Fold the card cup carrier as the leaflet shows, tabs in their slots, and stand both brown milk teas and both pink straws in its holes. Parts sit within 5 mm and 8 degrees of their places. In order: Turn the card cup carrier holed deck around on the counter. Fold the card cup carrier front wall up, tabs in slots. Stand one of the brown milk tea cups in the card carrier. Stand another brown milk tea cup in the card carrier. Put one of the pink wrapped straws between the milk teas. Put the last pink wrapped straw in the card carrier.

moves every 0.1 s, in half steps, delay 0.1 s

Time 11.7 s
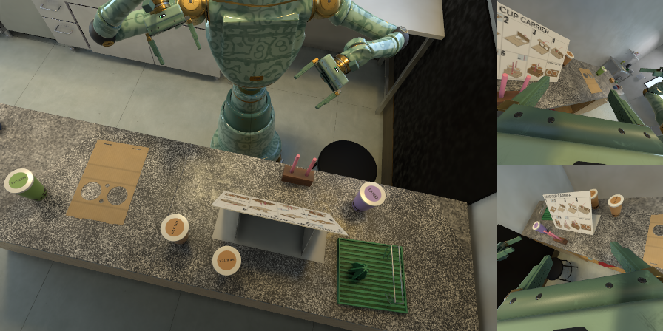C564 R460685432541565436409523466110e388701473 L558707421422527443437456564110e654716495

hold
B500497501
B500491504
B500482508
B500473512
B501466516
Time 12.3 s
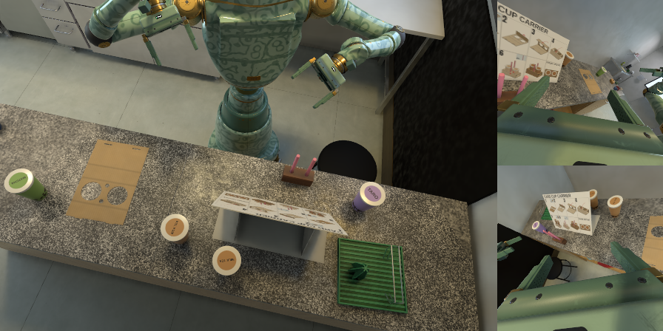C564 R455684430542566437410523464110e381701470 L553707421424527441436456563110e647716497

R496500500 B501460519
B501455521
B501451522
L497498501 B501450522
B501450523
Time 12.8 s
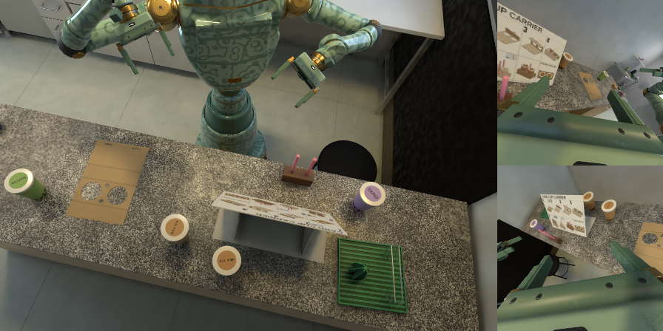C564 R437685421547565441413524457110e361701455 L536707420429527435431456558110e624716504

B501451522
B501456520
B500461518
B500467515
B500474511
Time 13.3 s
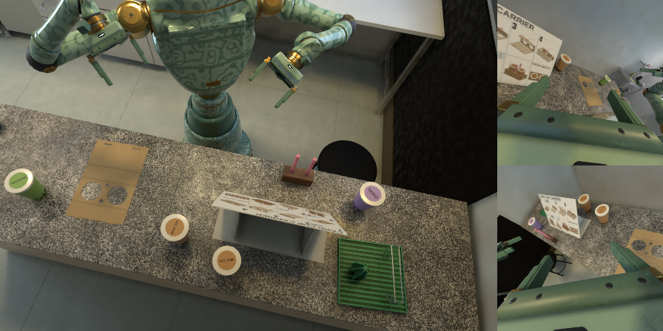C564 R421685412551565444416524451110e344701440 L520707418434527430427456552110e602716508

B500483508
B500492504
hold
hold
hold
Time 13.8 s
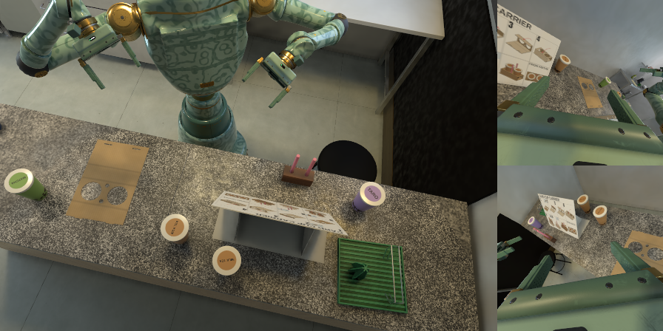C564 R419685410552565445417523449110e340701437 L518707418435527429426456551110e597716509

hold
hold
hold
R492506488497492503460 L513514505502496505460
R479514472493482506460 L523530507504490512460
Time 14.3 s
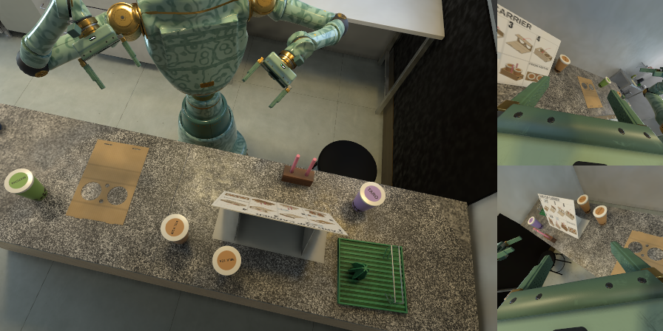C564 R418685409553565446418522447096e340703438 L519709418435527429426455550110e598716511

R466520461491476507460 L529540509502488516460
R458524454488472508485 L531544510502488516500
R454530448486468508500 L531546510505488515500
R451532444485464505500 L531546510505488515460
R448534441486462503500 L530548512504488512470
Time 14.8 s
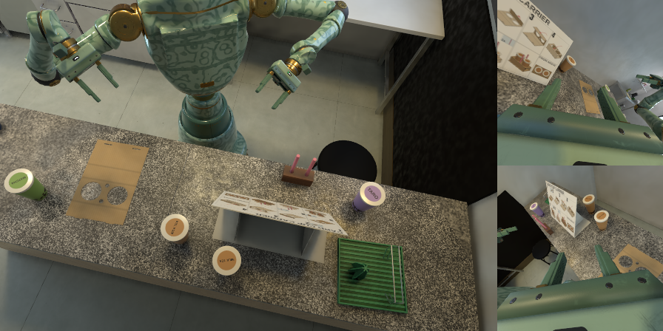C564 R407692396564563456437511424055e342720442 L527721420440520422429442539046e598711525

R446534440489460502500 L527550513503490510500
R445534444490458498500 L525546514501492509500
R445532448491458494500e495492502 L519540512502494507500
R447530454494456487500e497480492 L517538511502494505500
R451528460498456482500 L516538513502494505500
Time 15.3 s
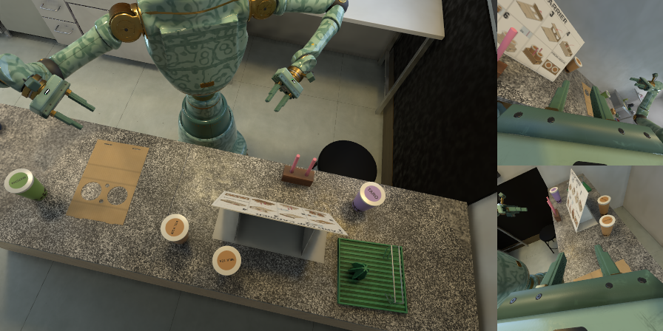C564 R392701381581556481473507404055e341720444 L533733424445517418431435533040e597709531

R455524467503460475500 L517544517502494505500
R456518476508464469500 L519550518
R458514486513468460500 L518552520501496503500
R465512491518474453500 L515552523503496503500
R475508497522482449500 L513554527
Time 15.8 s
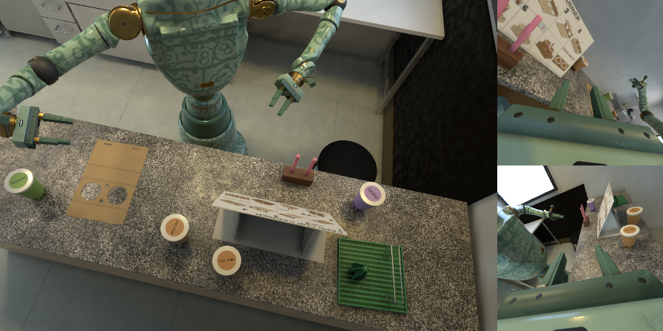C564 R380706375596524515510518402055e344712435 L538746429448516416432432529040e597709535

R482504502527492446500 L513552527502500501500
R492506503531502448500 L510550530502502501500
R499510504532510450500e514586529 L508548533504504501500
R502514501533518455500e513598548 L506546541504506501500
R505518498532526461500e514596563 L502540544503510503500
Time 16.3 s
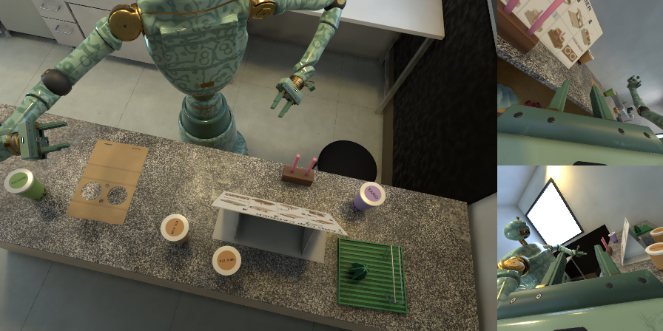C564 R378709375596473509519537409055e348729439 L541760438446517418434431529040e597708535

R509520493532532467500 L497530546505516504500
R512524492531536471500 L492516548505520504500
R514532486530540477500 L486500546505524509500
R516540481531542482500 L481488544506526511500
R518546477530546488500 L473476541506528511500
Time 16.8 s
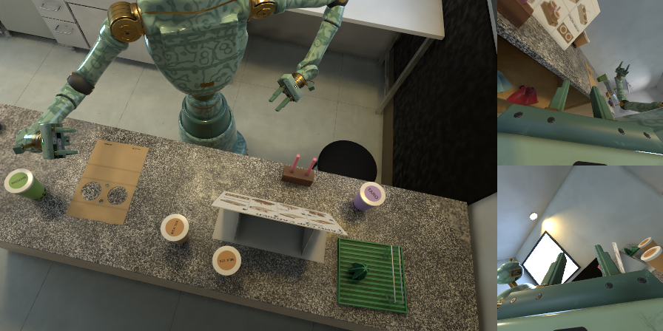C564 R382717372582454466500560420055e356752460 L538763450430517430445425537040e598701534

R521552474530548495500 L468470537508530514500
R520558471530546499500 L464466531508530514500
R519562469530546505500 L462468526508528514500
R519564467531546510500 L462474520506524513500
R517566468532542512500 L462480515506522513500
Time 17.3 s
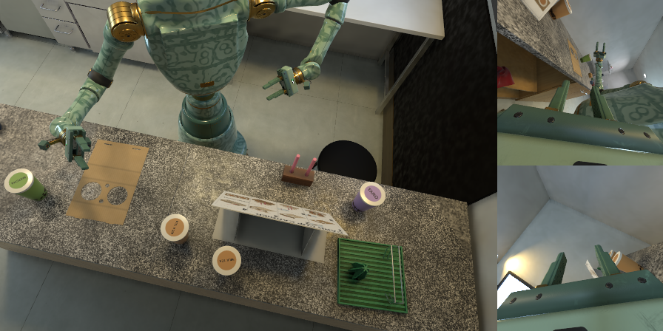C564 R386733364556471423469580448055e364762477 L528755458413511452466417544040e598700533

R514566471530538516500 L461486511505518510500
R511562472529534518500 L462492509505516509500
R509554478526526517500 L465498508505514509500
R508550486521520517500e371346441 L466502506504512506500
R500560489527518519500e407348419 L463508503504512506500
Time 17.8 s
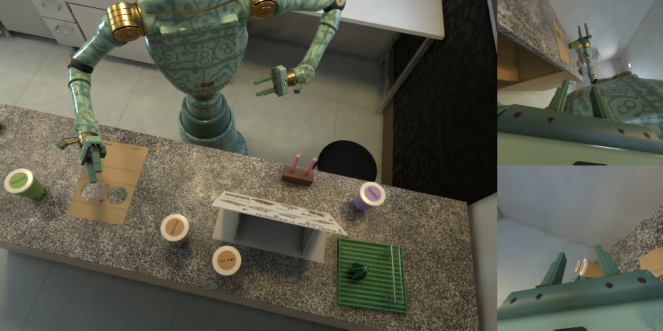C564 R389749357534500406447583481055e341739474 L518754461406505466479412544040e596713536

R490576487537522525500 L454516501506514507500
R482580491543520532500 L450524502508514507500
R473576498546516535500 L451530500507510505500
R469564503547510533500 L453534499505508504500
R471554508548502532500 L453538499506508502500
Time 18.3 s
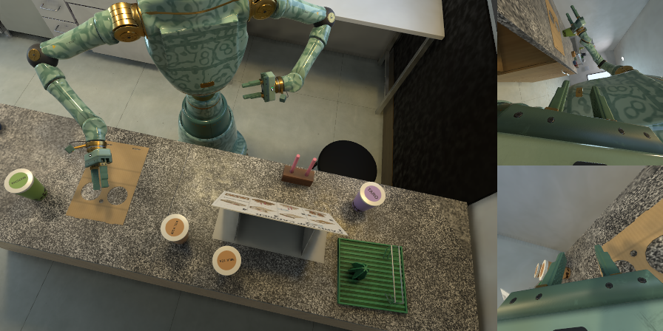C564 R384769356513542410426564519055e334713454 L505761461403500476490409540040e590731533

R474546511545496528500 L456540498506506502500
R478538513542492525500 L458540497504506501500
R482532514542490525500 L458542497504504500500
R483530515542486525500 L458544497504504500500
R485530518544482524500 L460544497504504500500
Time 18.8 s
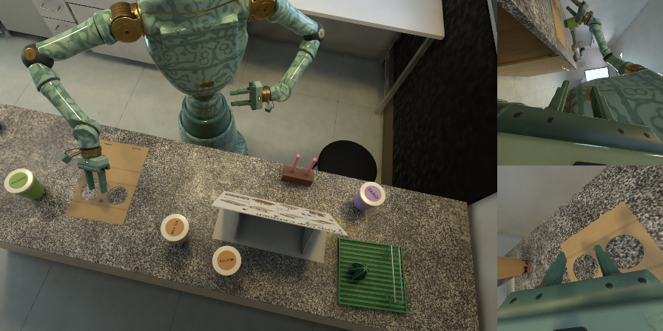C564 R377780359504576435411532532055e336711449 L493772460402500482494407537040e582745527

R485528518548476525500 L461542495504504500500
R489526517550474526500 L464540494
R494522515547474523500 L469538497503502499500
R498514510535478516500 L477528499
R500506504517488507500 L487514499
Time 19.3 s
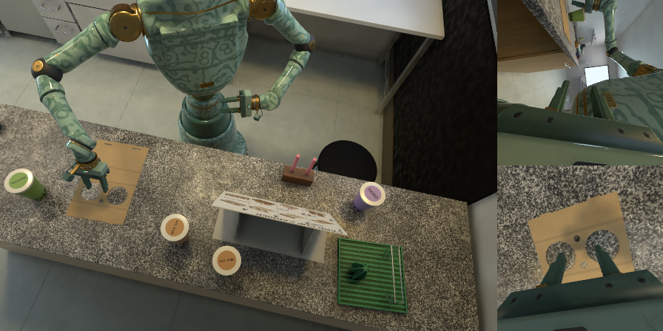C564 R375786362496595470401501517055e342719441 L484783459401500484495406535040e575753523

R501502503506498502500 L496506500502500501500
R499500502
hold
hold
R502514501
R504532500
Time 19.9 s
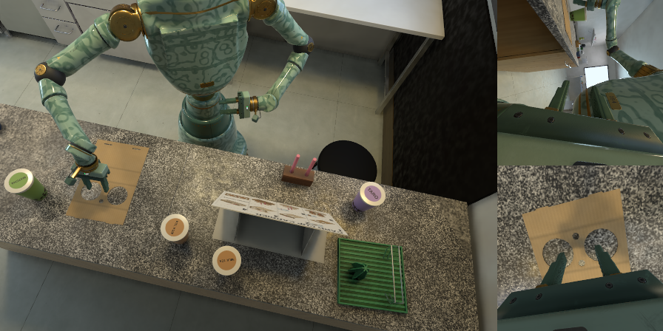C564 R375787363496596473401500516055e343721440 L483784459401500484495406534040e574754522

R505542498
R505542498
R504532500
R502520501
R500510500500502500500
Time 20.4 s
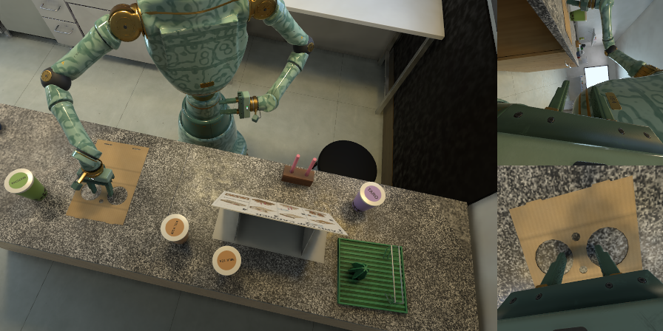C564 R376797362496596473401500516055e346726439 L483784459401500484495406534040e574754522

R500504500
R500504500500500500460
R500504500500500500460
R500504500500500500460
hold
hold
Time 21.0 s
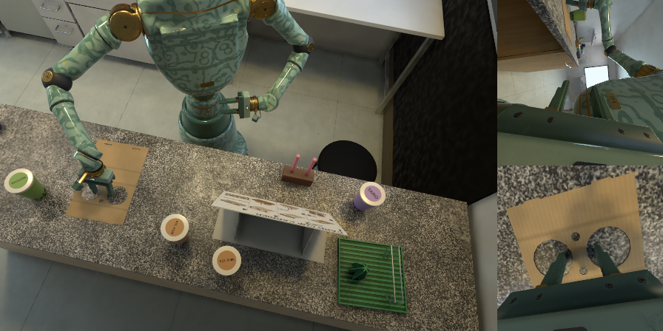C564 R376797362496596473401500516048e346726439 L483784459401500484495406534040e574754522

R500504500500500500467
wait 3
R500502500
R500496500
R500486500
R500482500
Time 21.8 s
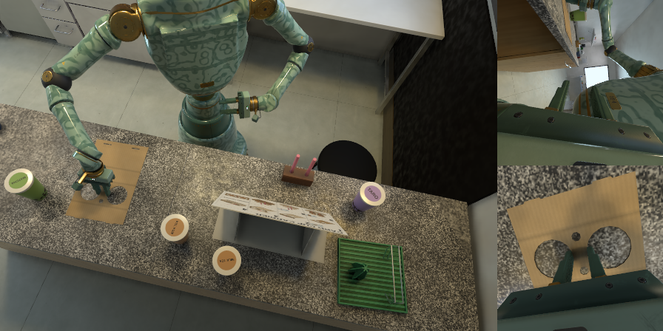C564 R376797362496596473401500516027e346725439 L483784459401500484495406534040e574754522

hold
R500496500
hold
hold
R501496503500516500500
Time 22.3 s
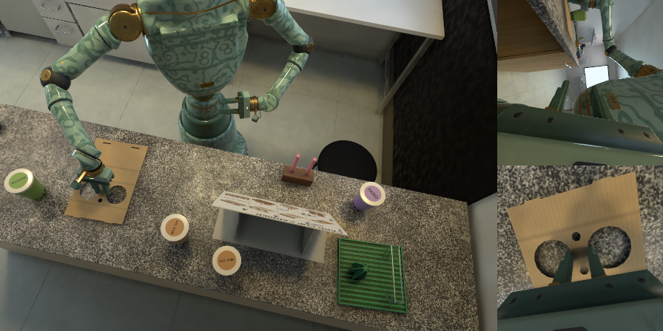C564 R376795362496596473401501516027e345725439 L483784459401500484495406534040e574754522

R504492506500532500500
R510490513500540500500
R518492520500544500500
R526494527500548500500
R532494534502548501500
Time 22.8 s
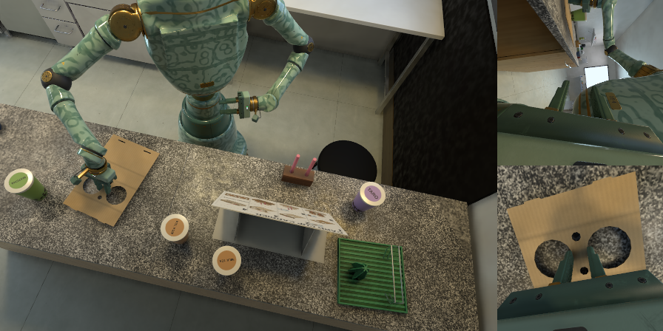C564 R379793366487596475412501548027e347726438 L483784459401500484495406534040e574754522

R539496539502546501500
R542498540500546500500
R545500543500548500500
R548500547500548500500
R550500548502546501500
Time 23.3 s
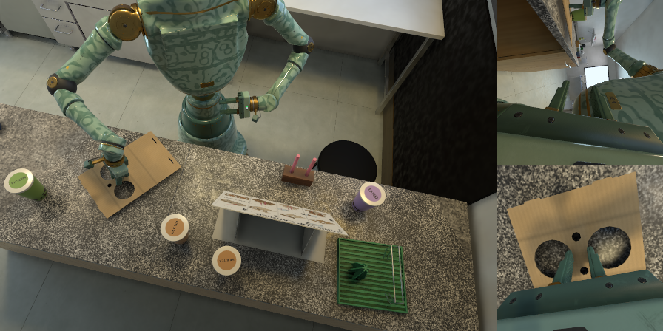C564 R390793377477596483442501582027e351730435 L483784459401500484495406534040e574754522

R551500546503548499500
R553500546501548498500
R555500547500546500500
R556502550502546501500
R558502550503548499500
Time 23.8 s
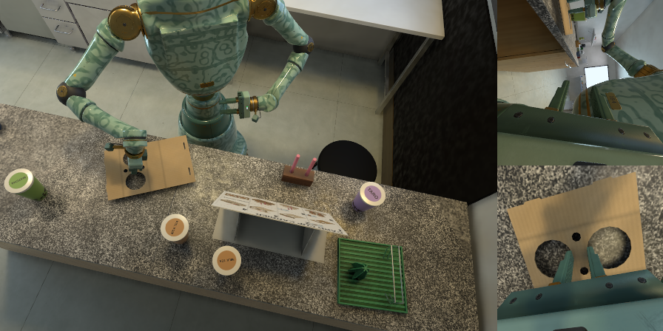C564 R405793390472596495484501599027e359735430 L483784459401500484495406534040e574754522

R559502551501548498500
R561502552501548498500
R561500552501548498500
R561500552501548498500e535510482
R563502553501548498500
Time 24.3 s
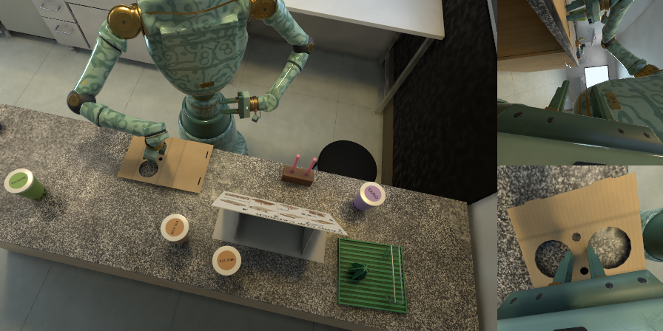C564 R421793404474596507529501596027e369737424 L483784459401500484495406534040e574754522

R561502552500548500500
R562500554501548498500
R563498553501546498500
R561498552501546498500e538512491
R558500550501548498500
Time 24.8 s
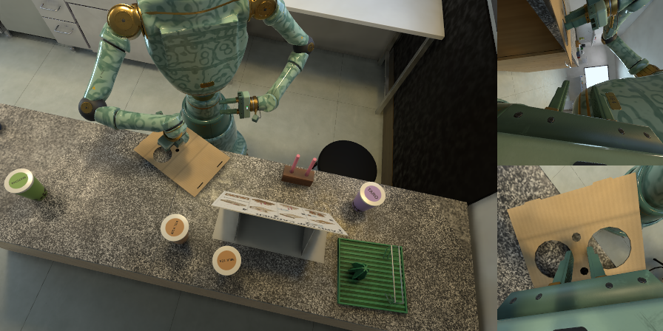C564 R439793418479596518568501573027e379738419 L483784459401500484495406534040e574754522

R552502544501548498500
R547502538501548498500
R540502531501548498500
R529504524501546498500e505514509
R518508515501540498500e497516514
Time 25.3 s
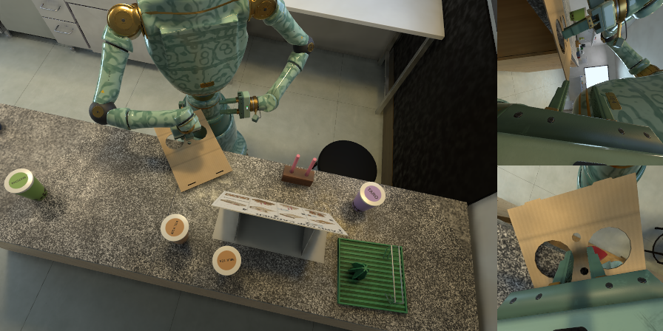C564 R452794429490596526594500535027e385741419 L483784459401500484495406534040e574754522

R510512508500532500500
R503512503500520500500
R500512500498506499518
R500506500
hold
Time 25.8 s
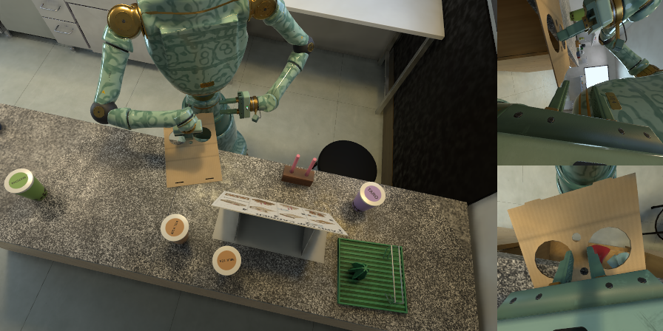C564 R454797430496596527599500516045e384743421 L483784459401500484495406534040e574754522

hold
hold
hold
R500484500 L499520497510500502486
R500468500501502498460 L500542494521500502500
R500470496503516493460 L497546490526500504500
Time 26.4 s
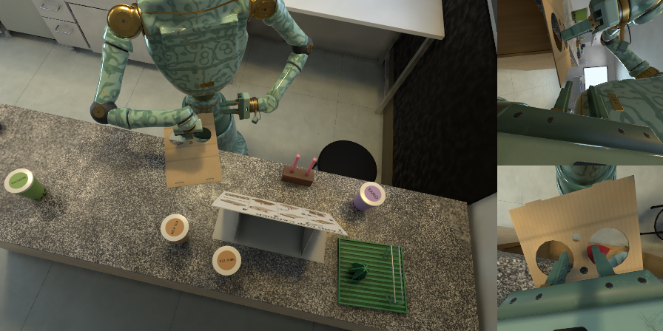C564 R454794431496596527599499515043e383742420 L483788458401500484496404526026e572756521

R501480492506530485460 L488540491528500505500
R501488481507538481488 L480532492531500503500
R499492470507544481500 L473522492529500503500
R495498457507546481500e453506533 L464514492519500501500
R491500451507544481500 L460508493508498501500
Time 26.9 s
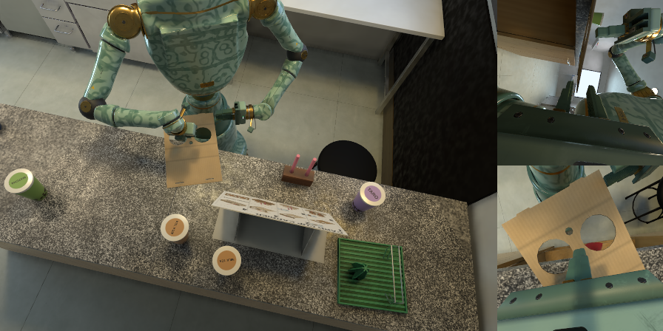C564 R454791424522593529596484478000e372741426 L477796455401500485500400501026e567760516

R483498444507544483500 L465504495
R478494440506544485500 L475500497501500498474
R475492437508546486500 L488498497
R474494434508546486500 L496500500
R472494435507546488500
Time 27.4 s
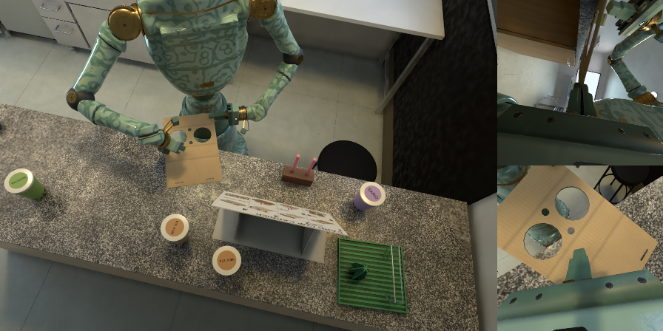C564 R448789407546586521575475439000e361739432 L471796454401500484500400500002e564762515

R471494437509546488500
R469494441510546487500 L500500500
R470496445510544487500
R471498452511544489500
R476504463511544489500
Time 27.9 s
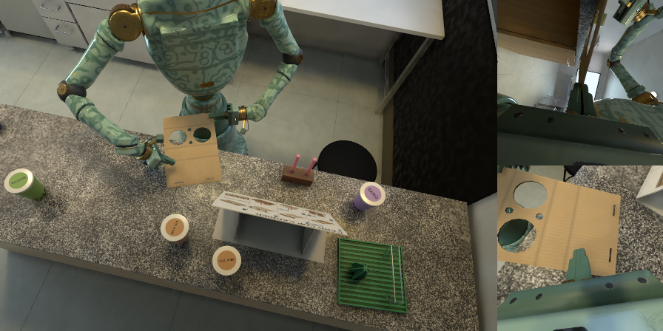C564 R440788391561579506539476411000e354736437 L471797454401500484500400500002e563762515

R482512476509540488500e485506526
R491518486506532491500
R498522495504518495500
R502524501
R502522501
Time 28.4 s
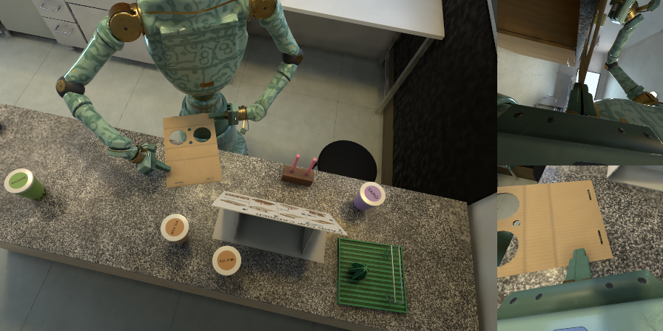C564 R437794387566575495516480403000e352738441 L471797454401500484500400500002e563762515

R500518500
R500514500
R499512502
hold
R499512502
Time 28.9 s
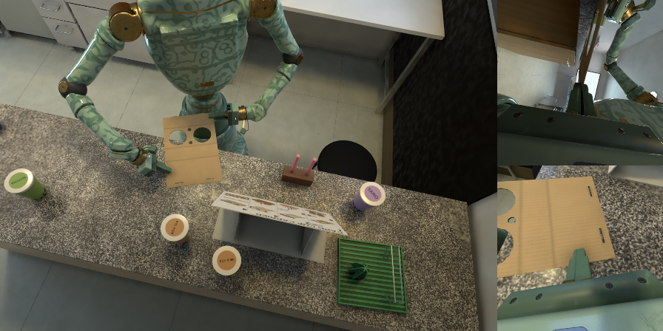C564 R437796387567574495515479403000e353739442 L471797454401500484500400500002e563762515

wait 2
R499516502 L500496500513500501500
R499518502 L500492500525500503500
L501490498533500504500
L501488498538500506500
L501486496541500505500
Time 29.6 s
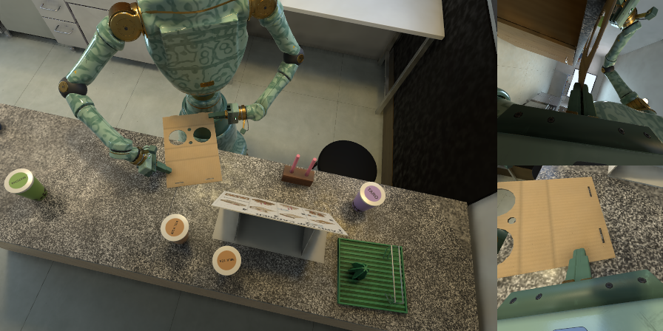C564 R437796387567574495515479403000e353739442 L471795454401500484503402482002e565761514

L501488496541500505500
L502490494541500505500
L503490493541500505500
L503490493543500506500
L502490490543500506500
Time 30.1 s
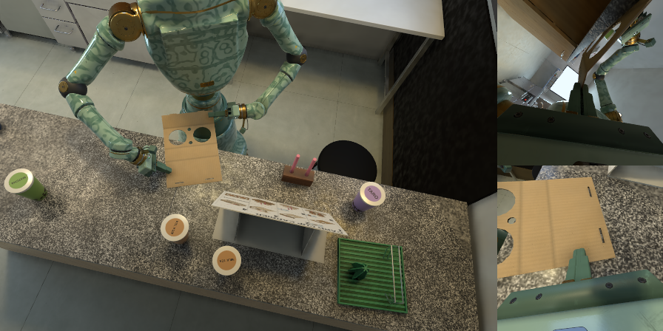C564 R437796387567574494515479403000e353739442 L471791453401500484509415448002e568759511

L502492490541500505500
L503492488541500505500
L503494488541500505500
L503494486541500505500
L503494486541500505500
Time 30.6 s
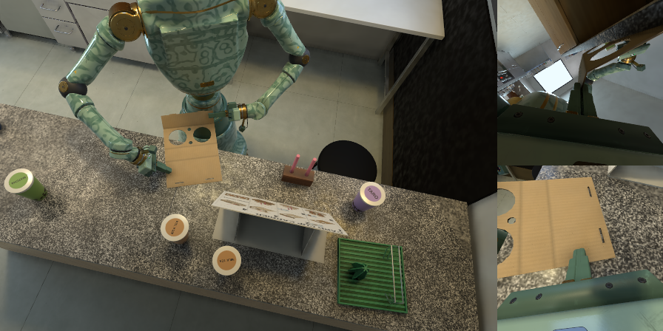C564 R437796387567574494515479403000e353739442 L472789451401500484513440421002e570757508

L503494486540500507500
L503496486539502511500
L503496486537504515500
L503496486538504519500
L503494486537504521500
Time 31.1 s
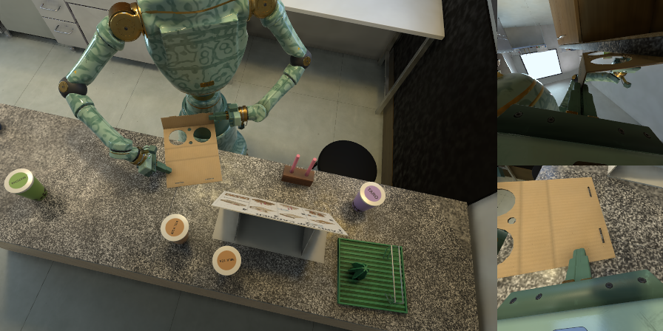C564 R437796387567574494515479403000e353739442 L472787448401496485515472405002e570757504

L501490486534502524500
L501486486532502528500
L501482486532500528500
L501476486530498527500
L502470484530498529500
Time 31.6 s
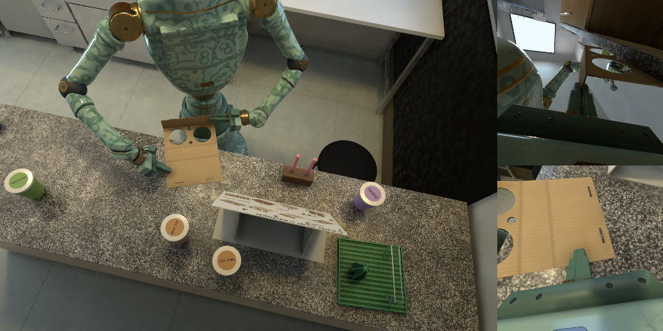C564 R437796387567574494515479403000e353739442 L473784445403481483516506401002e567759502

L503468482529496531500
L502468479529494531500
L502470477529492531500
L502472477527490530500
L503472475528488528500
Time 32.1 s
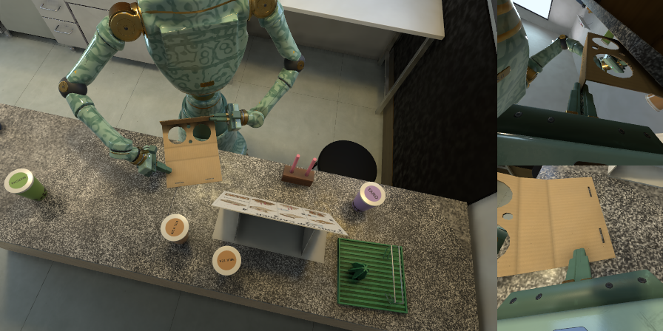C564 R437796387567574494515479403000e353739442 L474776440411463472515536408002e563762505

L502476473528488528500
L503478471528486528500
L502480468528484526500
L502484467530484522500
R499518502 L502486467530484522500
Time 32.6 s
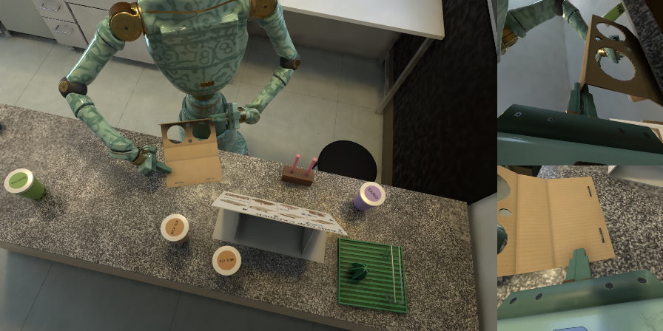C564 R437796387567574494515479403000e353739442 L476770434425454451512562423002e559765511

L501486464531484521500
L502490462531484519500
L503492460534484518500
L503494460535484516500
L503496460536486512500
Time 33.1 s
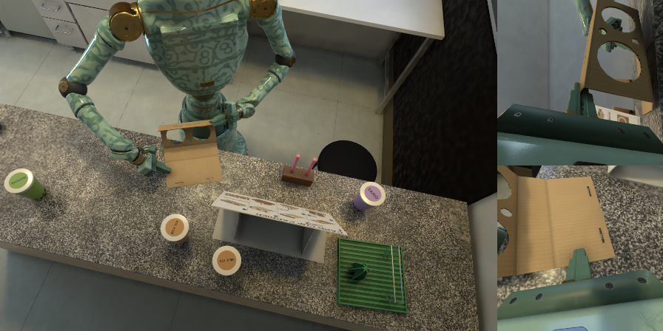C564 R437796387567574494515479403000e353739442 L478767425440461430508584447002e554767517

L503500460537488510500
L503504460538490508500
L503506460538492508500
L503508460538494506500
L503508460539496505500
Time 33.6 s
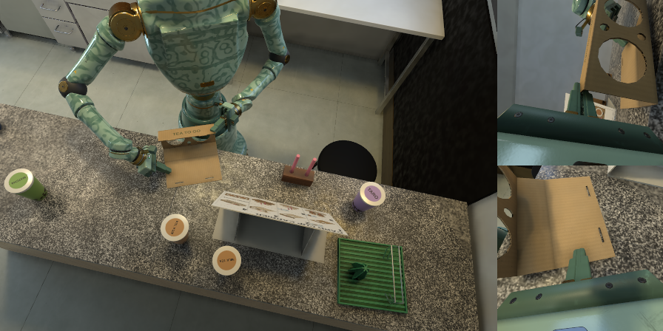C564 R437796387567574494515479403000e353739442 L479767415448484416503598479002e547770521

L502510462539498505500
L504512463540498507500
L503512465540496507500
L503512465539496505500
L505512465539496505500
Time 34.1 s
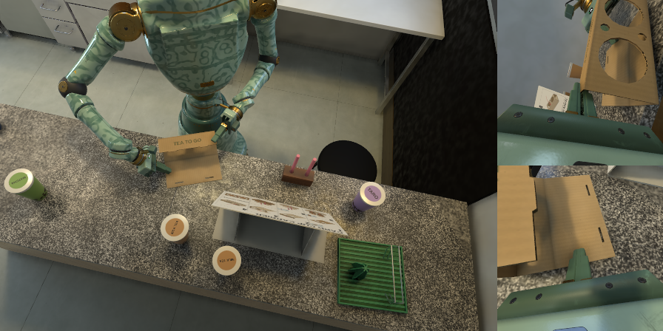C564 R437796387567574494515479403000e353739442 L480770406447512416497599515002e534773518

L506512464541498505500
L506514464540498507500
L505514465540500507500
L503514469539502509500
L503512469538502508500
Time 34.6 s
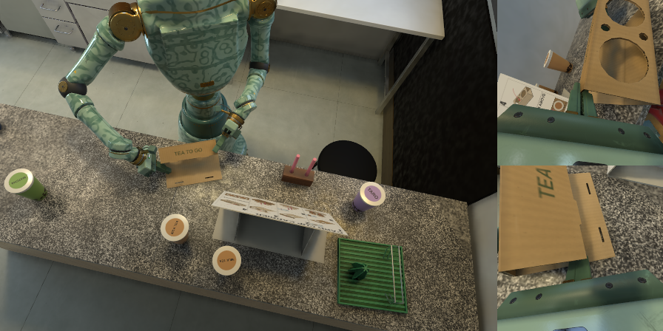C564 R437795387567574494515479403000e353739442 L482774397446539425493586550002e527773503

L503514469537502510500
L503514471539504511500
L502514473538504513500
L501516475538502513500
L501516477538502513500
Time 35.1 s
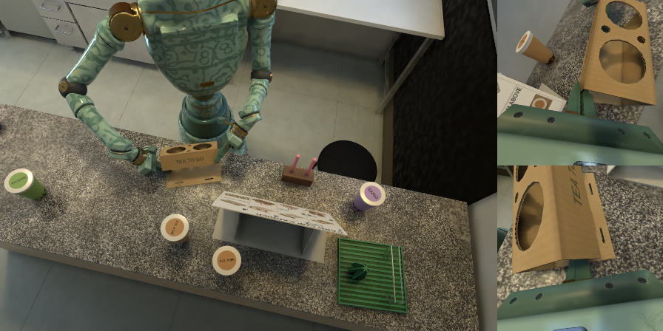C564 R437795386567574494515479403000e353739442 L483778390440557444488563577002e529768486

L500516478538502513500
L500518478538502513500
L500520478538502513500
L499522480540500513500
L500524483538500513500
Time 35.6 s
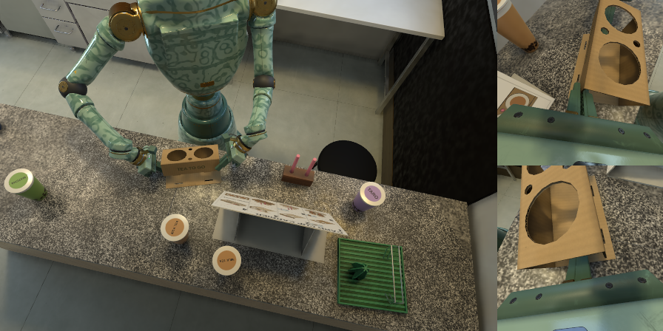C564 R437796386567574494515479403000e353739442 L484784384433567468486530594002e531759470

L500526483537498510500
L500524485535498509500
L500522489529498507500
L498512493517498505500
hold
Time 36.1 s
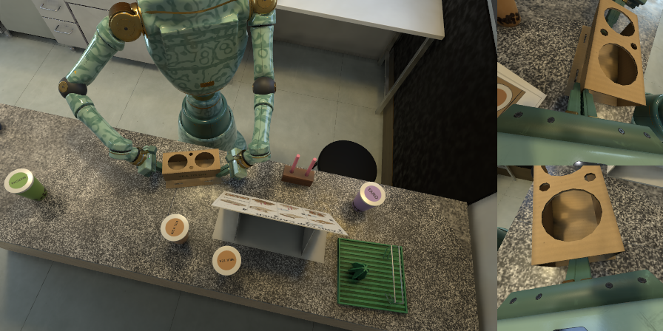C564 R437796386567574494515479403000e353739442 L484790381428569490485499599002e529749458

L499500497
hold
hold
L499504487
L501506477501498503500
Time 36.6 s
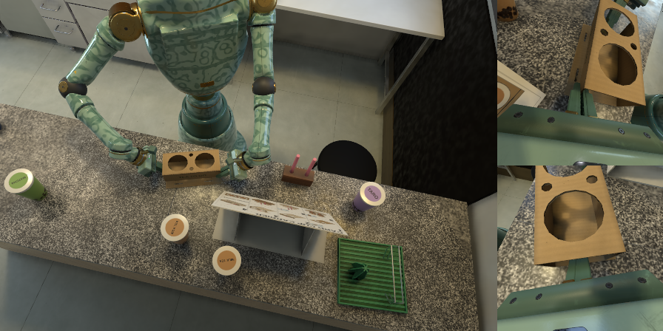C564 R437796386567574494515479403000e353739442 L484791380428569490485499599002e529748457

L501504481
L500502489501496503500
hold
hold
hold
L500504496
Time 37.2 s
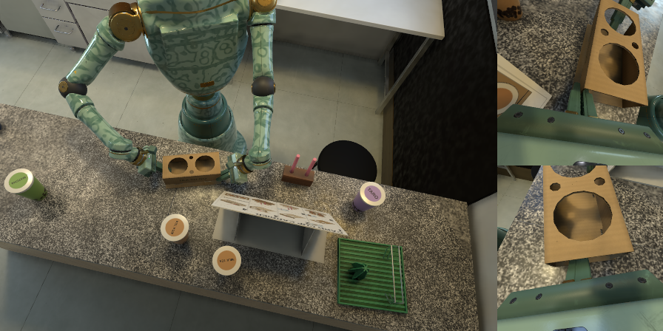C564 R437796386567574494515479403000e353739442 L485791378428569491485498599002e528745455

L500508496
L499510497
L499510497
L497508501
L499506504
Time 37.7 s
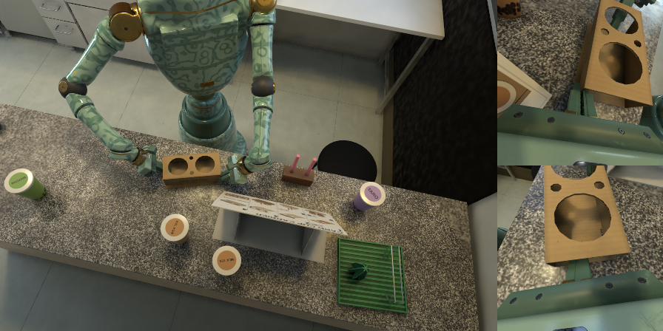C564 R437796386567574494515479403000e353739442 L485793378428569490485498599002e528745454

L499506504
L498506506
L499510504
L499510497
hold
